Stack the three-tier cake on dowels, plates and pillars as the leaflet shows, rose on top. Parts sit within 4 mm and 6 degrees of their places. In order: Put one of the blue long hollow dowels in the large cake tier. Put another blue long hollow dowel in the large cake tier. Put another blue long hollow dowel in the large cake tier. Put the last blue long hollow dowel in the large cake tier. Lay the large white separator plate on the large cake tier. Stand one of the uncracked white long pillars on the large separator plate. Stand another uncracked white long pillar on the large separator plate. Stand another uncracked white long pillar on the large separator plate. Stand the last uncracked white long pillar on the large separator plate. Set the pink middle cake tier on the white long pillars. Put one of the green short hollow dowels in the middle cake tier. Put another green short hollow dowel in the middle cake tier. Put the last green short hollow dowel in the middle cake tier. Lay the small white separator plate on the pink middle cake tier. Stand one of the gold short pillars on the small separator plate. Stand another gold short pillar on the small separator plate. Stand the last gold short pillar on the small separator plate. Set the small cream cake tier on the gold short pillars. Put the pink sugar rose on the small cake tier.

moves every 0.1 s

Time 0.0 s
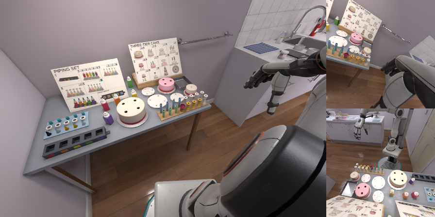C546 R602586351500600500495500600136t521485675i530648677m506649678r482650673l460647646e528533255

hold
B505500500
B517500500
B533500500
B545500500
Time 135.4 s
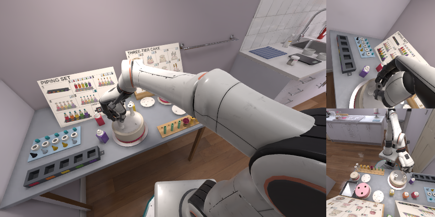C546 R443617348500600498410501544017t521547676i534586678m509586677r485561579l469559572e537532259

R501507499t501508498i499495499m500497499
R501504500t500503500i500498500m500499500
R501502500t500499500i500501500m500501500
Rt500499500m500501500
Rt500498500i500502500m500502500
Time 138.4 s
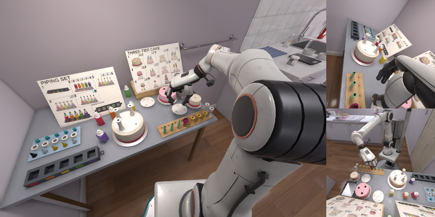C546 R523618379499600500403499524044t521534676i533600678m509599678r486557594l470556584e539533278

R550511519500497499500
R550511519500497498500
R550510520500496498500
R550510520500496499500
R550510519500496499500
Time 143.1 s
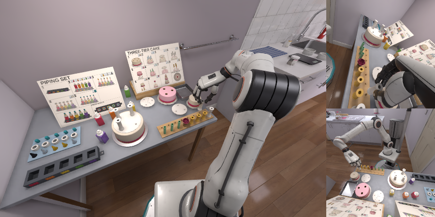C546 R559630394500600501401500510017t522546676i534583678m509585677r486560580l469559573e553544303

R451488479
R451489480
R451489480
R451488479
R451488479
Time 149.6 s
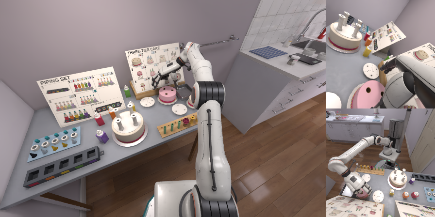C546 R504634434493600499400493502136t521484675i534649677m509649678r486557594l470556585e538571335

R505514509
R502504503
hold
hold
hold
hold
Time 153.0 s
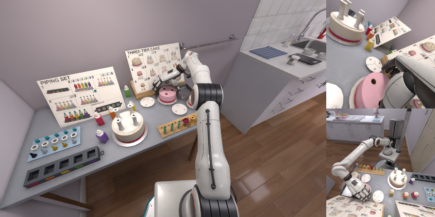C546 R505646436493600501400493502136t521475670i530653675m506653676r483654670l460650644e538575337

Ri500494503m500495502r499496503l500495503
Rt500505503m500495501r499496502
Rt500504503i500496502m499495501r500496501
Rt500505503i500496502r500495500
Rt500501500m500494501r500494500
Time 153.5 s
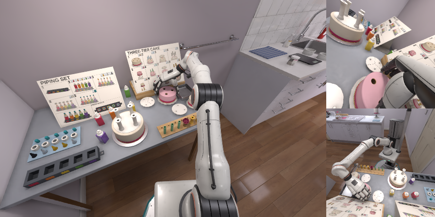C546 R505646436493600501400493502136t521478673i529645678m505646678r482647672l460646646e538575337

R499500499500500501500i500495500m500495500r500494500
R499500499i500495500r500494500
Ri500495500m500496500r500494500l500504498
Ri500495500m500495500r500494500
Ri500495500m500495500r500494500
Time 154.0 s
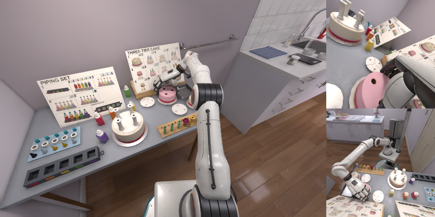C546 R505646436492600501400492502136t521479672i529637678m506638678r482637672l460650644e538575337

Ri501495500m500495500r500494500
Ri501495500m500495500r500494500
Ri500495500m500495500r500494500
Ri500495500m500495500r500494500
Ri500495500m500495500r500494500
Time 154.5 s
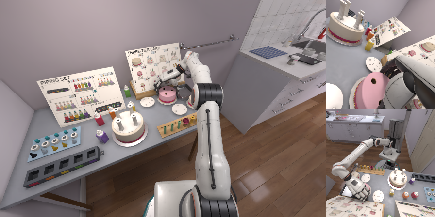C546 R505646436492600501400492502130t521479672i530630678m506631678r482629672l460650644e538575337

Ri500495500m500495500r500494500
Rt500504501i500498500m500499500r500498500l500498501
Rt500521505i500491501m500496500l500497502
Rt501537506i499483500m500492499
Rt501543506i499477500m500488499
Ri499475500m500486499r500493500l500499501
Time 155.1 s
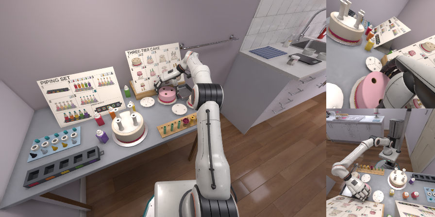C546 R505646436493600501400493502124t522485674i530630678m506631678r482626672l460647646e538575337

Rt500546507i499467498m500478498l500498501
Rl500499501
Rm501479498l500501500
hold
Ri499469498m501481498l500498501
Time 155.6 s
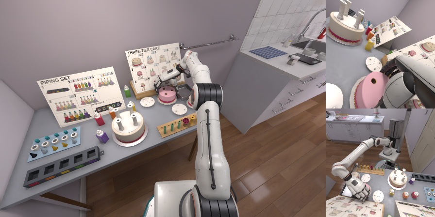C546 R505646436494600501400494502126t522481674i530629678m505630678r482624672l460646647e538575337

R501498499l500501499
R501495498
R500485498
R499474498l500502499
R497462495501501501500
R495455491
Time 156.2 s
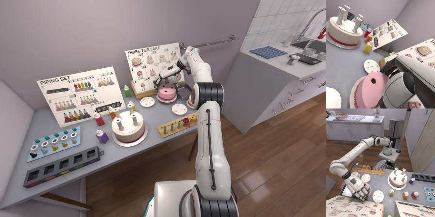C546 R504637435492600501400492502126t522481674i530629678m505630678r482624672l460648645e538573335

R490453485500502500500t499549507
R486458480500503500500
R481464475500503500500
R479467473500503500500
R478472470500503500500
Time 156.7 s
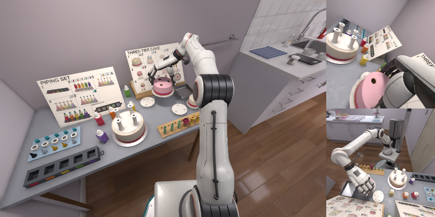C546 R495617424492600501401492508126t522481674i530629678m505630678r482624672l460648645e535557322

R478475468500504500500t498548507
R477478467500504500500
R475479467500504500500
R475482466499504500500
R475483465499504500500
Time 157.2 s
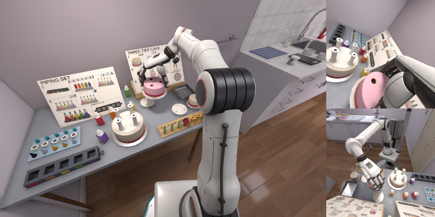C546 R482607407493600502402492516126t522481674i530629678m505630678r482624672l460648645e531543303

R475485465500504500500
R474486465500504500500
R475487465500504500500
R475487464500504501500
R475486464500504501500
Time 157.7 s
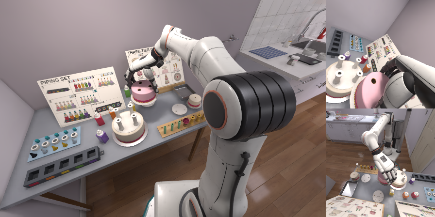C546 R467601388493600502403493524126t521481674i530629678m505630678r482624672l460648645e530535284

R474486464500504500500
R474486465500505500500
R475486465500505501500t497547507
R475487464500504501500
R475490464500504500500
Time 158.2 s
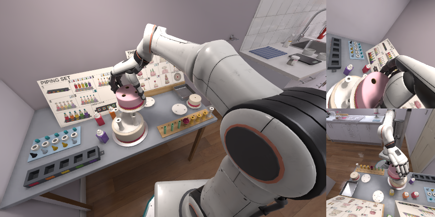C546 R453596369493600503406492533127t521481674i530629678m505630678r482624672l460648645e533532268

R479497470500503500500
R485505478500502501500
R492505488500501501500
hold
R501496499
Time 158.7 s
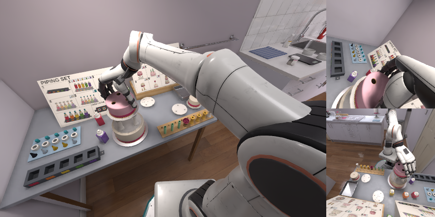C546 R445597360493600503407492537127t520481674i530629678m505630678r482624672l460648645e535532262

hold
Rt499547507
R502499499
R502502499500500499500
R502503499
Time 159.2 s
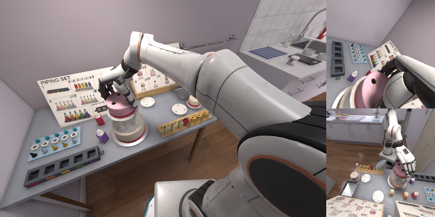C546 R445598359493600503407493536127t520481674i530629678m505630678r482624672l460648645e535532262

R502503499
R502502499
R502502500t500546507
R502503500
R502503499
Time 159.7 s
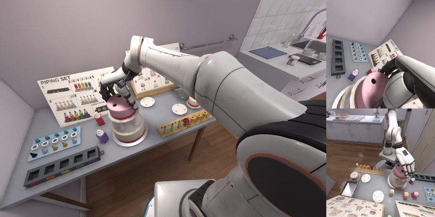C546 R445601360494600503407493536126t521481674i530629678m505630678r482624672l460648645e535532262

R501503499
R501502499
R501503499
R502503499
R502503499
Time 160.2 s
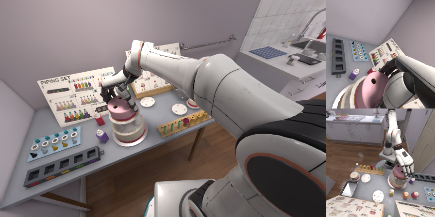C546 R445604360494600503407493537126t521481674i530629678m505630678r482624672l460648645e535532263

R501497499
hold
hold
hold
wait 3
R501499500t499524506i499483500m501489500r501497500
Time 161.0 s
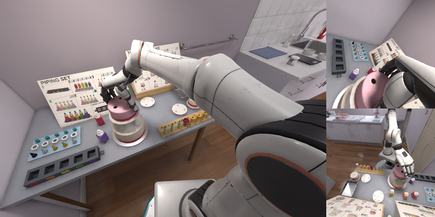C546 R445604359494600503407493536126t521481674i530629678m505630678r482624672l460648645e535532263

Rt500502501i500498500m500499500r500499500
Rt500499500i500501500m500501500r500501500l500501499
Rt500501500i500502500m500502500r500502500l500502499
Rt500499499i500502500m500502500r500503500l500503498
Ri500502500m500502500r500503500l500503498
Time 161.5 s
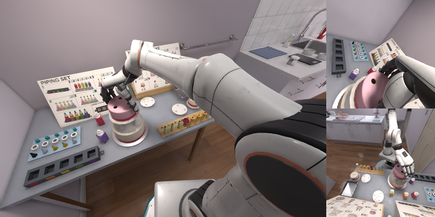C546 R445604360494600503407493536132t521478673i530631678m505632678r482626672l460650644e535532263

R502499499t500493495i500512500m500512500r500511500l500508494
Rt500490493i500521497m500522497r500519500l500513490
Rt503486491i500525492m500521494r500527495l499516487
Rt497487493i500519491m500516493r501521494l499513489
Rt499492495i500512493m500512493r501515494
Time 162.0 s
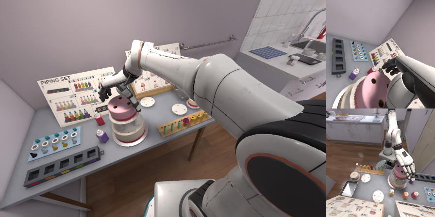C546 R445604360494600503407493536136t523463664i530658671m505656673r482653669l459668630e535532263

Rt499499499r500511495l500501498
R501496499t501504501l501499501
R501489499t500505501l501498502
R501480500t500505502l500499501
R501473500t500504502l500497502
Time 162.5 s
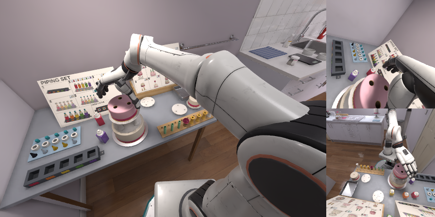C546 R445598360494600503407493536136t521467664i530663668m505664669r482664664l460666632e535532262

R501472499t503504503l500496503
R501476499t503502502l500496503
R501484500t500502501l500498503
R501492500l500498502
hold
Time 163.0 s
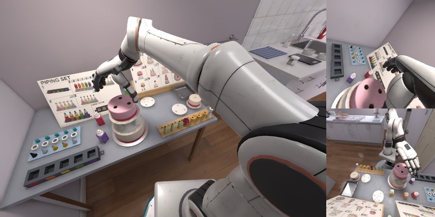C546 R445589359494600503407493536136t522470666i530663668m505664669r482664664l460661636e535532262

hold
hold
hold
R502500500
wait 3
Ri500499500
Rt500502503i501496503m501498502r500490502l500499501
Rt504507506i502490507m502493505r500447502l500480511
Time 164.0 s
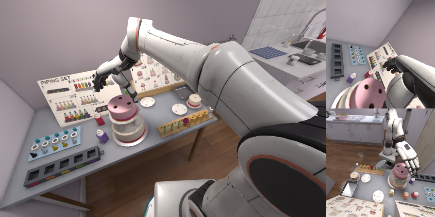C546 R446589360494600503407493536136t521471668i531661669m506663670r482658665l460660637e535532262

Rt501512508i503490507m503489507r502404470l506425510
Rt502514507i503489506m503488507r503409436l510399474
Rt498508503r503448436l509421438
Rr501489462l504469440
Rt498500500r501499486l500499473
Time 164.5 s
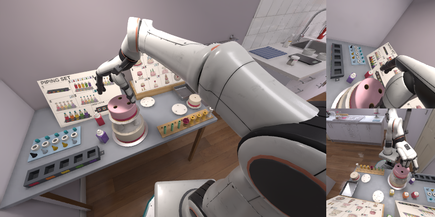C546 R446589360494600503407493537136t522485675i534649677m509650678r485557601l469554592e535532262

Rm500499500r501500493l501500497
Rr501500497l501500498
Rr500500498
R506496499t500506501i500492501m500494500
R515491498t500511501i500486501m500489500
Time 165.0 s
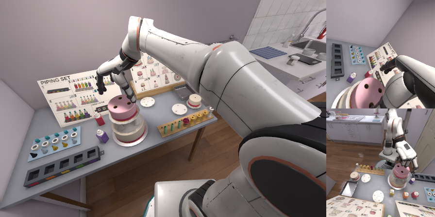C546 R447588359494600503407493536136t522488676i534644678m509646678r486557594l470556585e536532262

R528490498500499499500t500512501i500486500m500488500
R541494497499498498500t500513500i500489500m500488500
R549500496499497498500t500513500i500488500m500488500
R551505496499497498500t500513500i500487500m500488500
R550510496t500514500i500488500m500488500
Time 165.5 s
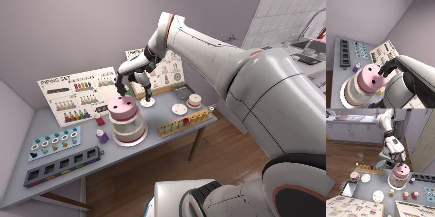C546 R470588357495600503406494533095t522508676i534622678m509626678r486557594l470556585e538532253

R549515496498498497500t500512500i500488500m500488500
R548521496498497497500t500511500i500488500m500488500
R544527497498498497500t500510500i500488500m500488500
R539533497499498497500t500510500i500488500m500488500
R533539498499498497500t500509500i500488500m500488500
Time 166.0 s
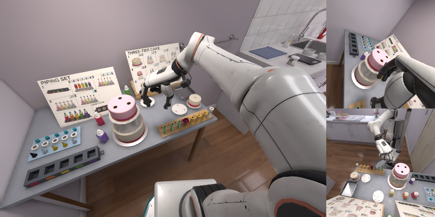C546 R493602356497600502404497529059t522525677i534604678m509607678r486557594l470556585e537533248

R527543498t500509500i500488500m500488500
R521547499499499497500t500509500i500495500m500488500
R515549499t500510500i500496500m500495500
R510549499t500503500i500499500m500499500
R506544499t500507499i499493499m500496499r500500498l500500498
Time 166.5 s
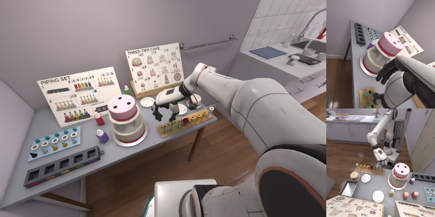C546 R502628355499600500404499528037t522536677i534594678m509596678r486557594l470556585e536532252

R503535499t500501500i500499500m500498500r500500499l500500499
R501522499t500505499i500498499m500498499
R501509499t501515497i499494499m500494498r500500497l501500497
Rt500501500i499500500m500499500r500500501l501500500
Rt500506499i499497500m500496500r500500498l501500498
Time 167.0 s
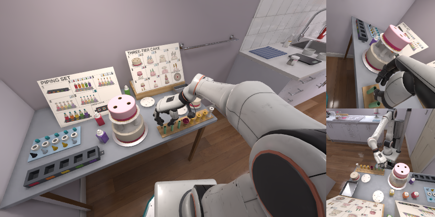C546 R502636355500600501404500528020t522548675i533588677m509590676r486557591l470556583e536532256

Rt499491502i501506501m500504502r500500502l500500502
R500503500t500500501i501498501m500497501
R499509500500499500500i501498501m500497501r500500502
R499514500t500504500m500495500
R500516500m500499500
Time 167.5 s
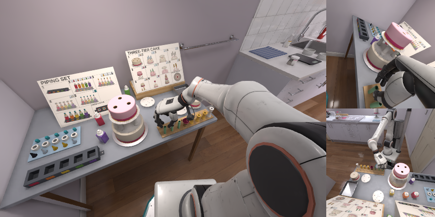C546 R502640355500600501404500527022t522544676i534588678m509588678r486557593l469556585e536532258

R500514499t500506499i499497499m500498499r500500498l501500498
R500509499t500503501i500496500m500496500r500500501l501500500
R500503499r500500501
Rt500499500i500499500m500499500r500500501
Rt500507498i499495499m500496499r500500497l500500498
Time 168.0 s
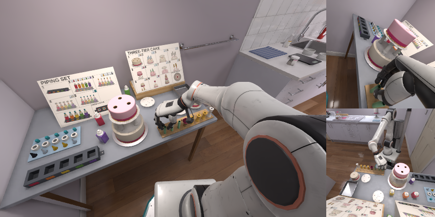C546 R502644355500600501404500527014t522548677i533584678m509584678r486557594l470556585e536532260

Rt500503500i500496500m500497500r499500500l500499500
Rt500503500i500496500m500496500r500500501
Rt500497500i501501500m500501500l500500501
Rt500503499i500499499m500499499r500500499
Rt501508497i499497498m500498498r500500496l501501497
